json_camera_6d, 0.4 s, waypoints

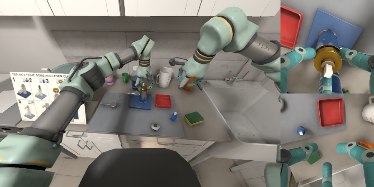R 210 -48 452, 0 49 87, 67 -65 37, 36, tips 0 -26 147, 22 13 147, -22 13 147. L 22 -44 599, 0 74 67, -71 48 -52, 47, tips 0 32 146, 27 -15 147, -27 -16 147. Base. Head -1 42. Camera 530, 0 -74 -68
{"right": {"position": [0.210, -0.048, 0.452], "rotation": [-0.746, -0.582, 0.324, 0.666, -0.648, 0.369], "gripper": 0.036, "thumb": [0.000, -0.026, 0.147], "index": [0.022, 0.013, 0.147], "middle": [-0.022, 0.013, 0.147]}, "left": {"position": [0.022, -0.044, 0.599], "rotation": [0.707, 0.478, -0.521, -0.707, 0.476, -0.523], "gripper": 0.047, "thumb": [0.000, 0.032, 0.146], "index": [0.027, -0.015, 0.147], "middle": [-0.027, -0.016, 0.147]}, "base": [0.000, 0.000, 0.000], "head": [-0.016, 0.736]}

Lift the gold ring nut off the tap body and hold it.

{"right": {"position": [0.210, -0.048, 0.452], "rotation": [-0.746, -0.582, 0.324, 0.666, -0.649, 0.369], "gripper": 0.036, "thumb": [0.000, -0.026, 0.147], "index": [0.022, 0.013, 0.147], "middle": [-0.022, 0.013, 0.147]}, "left": {"position": [0.021, -0.044, 0.599], "rotation": [0.714, 0.473, -0.515, -0.700, 0.481, -0.528], "gripper": 0.053, "thumb": [0.000, 0.034, 0.146], "index": [0.030, -0.017, 0.147], "middle": [-0.030, -0.017, 0.147]}, "base": [0.000, 0.000, 0.000], "head": [-0.015, 0.736]}
